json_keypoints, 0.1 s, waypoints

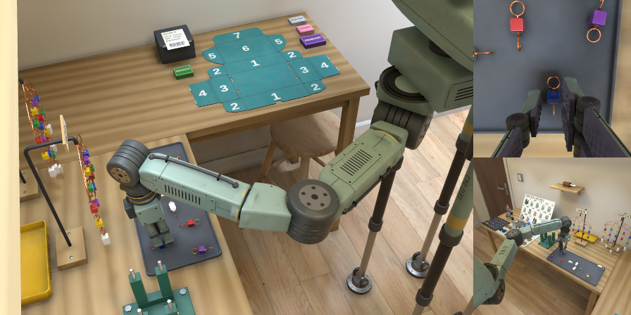R 809 -10 51, -10 0 -99, 0 100 0, 19. Base. Camera 813 715 983, -19 -68 -71, -95 30 -4
{"arm": {"points": [821.1, -9.9, 170.7, 808.8, -29.6, 51.3, 809.0, 9.8, 51.3]}, "base": [0.0, 0.0, 0.000]}

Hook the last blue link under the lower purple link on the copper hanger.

{"arm": {"points": [819.7, -7.4, 152.1, 808.6, -27.4, 32.7, 808.6, 12.1, 32.6]}, "base": [-0.3, 0.0, 0.000]}
